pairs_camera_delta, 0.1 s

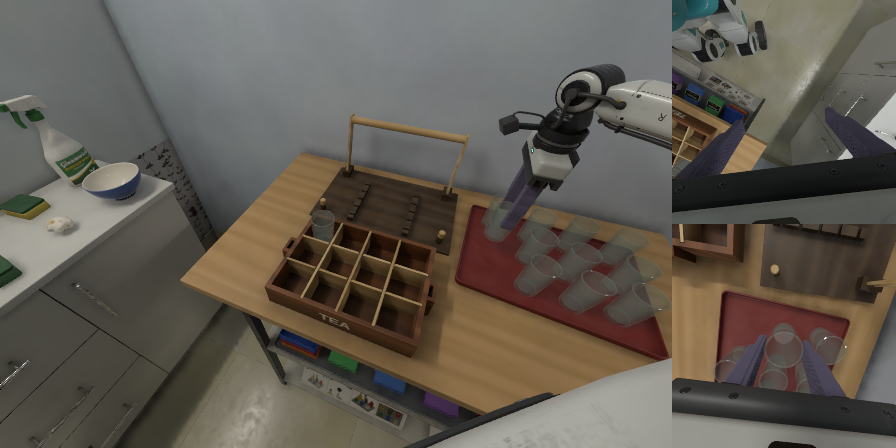R 378 -22 583, 0 69 72, 38 -66 64, 55. L -394 84 197, 0 70 72, -96 21 -21, 128. Base. Head -17 46. Camera 521, 0 -70 -72

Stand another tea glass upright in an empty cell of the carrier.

R: position x=-9 y=-33 z=-36 rotation rx=+0.0 ry=-0.7 rz=-0.7 grip=-6 | L: position x=+0 y=+0 z=+0 | base forward=+0 left=+0 turn_left=+0.0 | head pan=+0.1 tilt=+0.0
